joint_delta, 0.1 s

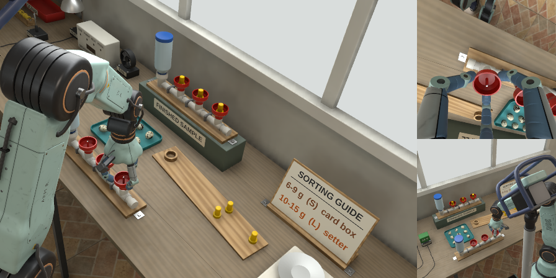R joints -33 4 122 -9 44 -48, 302 201 88, 1 0 -100, 4 100 0, 45, tips 0 -30 145, 27 16 145, -27 15 146. Torso joints 161. Base. Camera -85 -510 927, 53 56 -64, 79 -60 12

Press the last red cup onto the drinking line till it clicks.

R503516505498481501485t500529486i464478476m537480477 B500500500
